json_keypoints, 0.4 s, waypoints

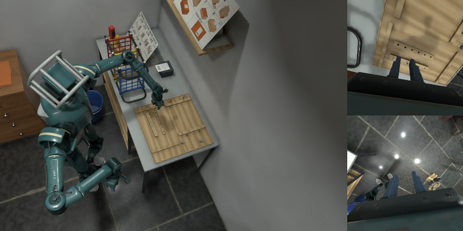R 367 -345 366, 3 -27 -96, -16 -95 26, 36. L 516 342 171, 8 2 -100, 62 -78 3, 24. Base. Camera 537 -702 1854, 6 51 -86, 98 13 14
{"right": {"points": [364.1, -312.9, 481.2, 371.8, -318.0, 358.3, 363.1, -371.6, 372.9]}, "left": {"points": [506.9, 339.4, 290.2, 530.1, 324.9, 171.3, 502.9, 359.2, 169.9]}, "base": [0.0, 0.0, 0.000]}

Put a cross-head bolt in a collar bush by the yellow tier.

{"right": {"points": [364.0, -312.9, 481.5, 371.8, -318.0, 358.6, 363.1, -371.6, 373.1]}, "left": {"points": [489.0, 235.8, 191.7, 517.0, 228.8, 73.2, 491.2, 264.2, 73.1]}, "base": [0.0, 0.2, 0.000]}
